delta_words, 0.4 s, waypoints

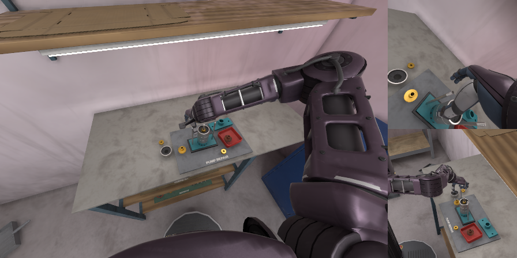R -12 436 362, 0 100 0, -39 0 92, 67, tips 12 -1 104, 20 79 106, 5 79 105, -8 34 55, -18 33 49. Base. Head -7 52. Camera 1521, 0 78 62, 100 0 0

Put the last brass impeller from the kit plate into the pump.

R left 51 down 37 near 22 ccw 5 open 1t500500500i500501500m500501500r500500500l500500500 B500500500
